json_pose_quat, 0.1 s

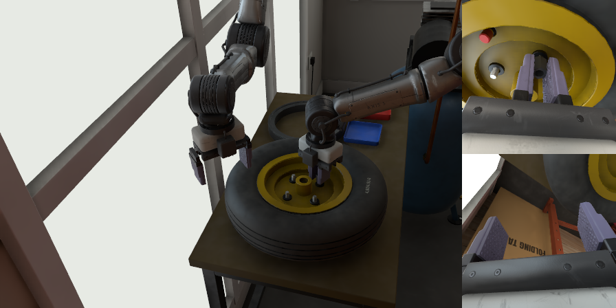R 523 -221 265, 0 0 -100, -70 71 0, 94. L 324 -52 116, 0 0 -100, 48 88 0, 16. Camera 1198 94 837, -74 -32 -59, -33 94 -10
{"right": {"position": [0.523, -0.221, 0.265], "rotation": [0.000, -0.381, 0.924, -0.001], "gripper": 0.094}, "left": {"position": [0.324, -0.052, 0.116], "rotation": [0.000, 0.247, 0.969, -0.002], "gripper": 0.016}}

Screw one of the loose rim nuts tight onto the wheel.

{"right": {"position": [0.522, -0.220, 0.265], "rotation": [-0.001, -0.382, 0.924, 0.000]}, "left": {"position": [0.322, -0.051, 0.115], "rotation": [-0.001, 0.497, 0.868, -0.002], "gripper": 0.000}}
